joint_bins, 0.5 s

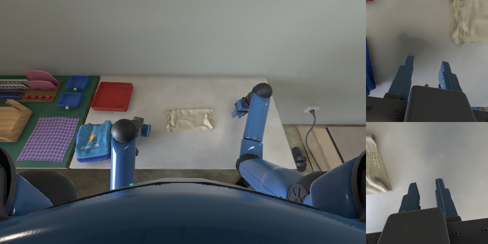R joints 16 16 94 11 -109 -15, 524 -300 85, 6 17 -98, 5 -98 -17, 28. L joints -9 -15 144 -4 -102 -4, 394 183 188, 47 0 -88, -16 -98 -9, 42. Torso joints 686. Base. Camera 95 -2 813, 47 0 -88, 1 -100 0

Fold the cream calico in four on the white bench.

130 129 126 129 129 126 75 123 129 128 125 127 131 113 128 128 208 127
